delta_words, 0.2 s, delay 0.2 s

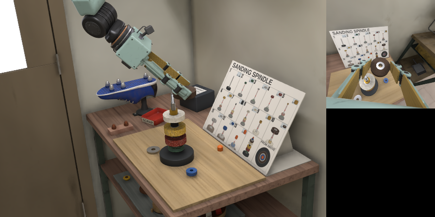R 21 553 1402, 71 71 0, 0 0 -100, 74. Camera 858, -3 41 91, 100 8 0

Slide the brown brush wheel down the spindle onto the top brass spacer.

R left 38 up 4 away 47 ccw 2 close 4
